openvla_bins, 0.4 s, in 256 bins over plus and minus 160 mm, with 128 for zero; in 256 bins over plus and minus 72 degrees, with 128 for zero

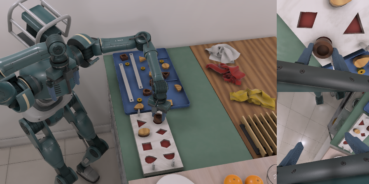R -286 -11 1182, 0 73 68, 61 -54 58, 110. L 107 130 1592, 0 73 68, -83 -38 41, 49. Base. Camera 1239, 0 -73 -68

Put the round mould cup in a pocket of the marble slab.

128 128 128 128 128 128 255 127 131 132 128 127 127 89 128 128 128
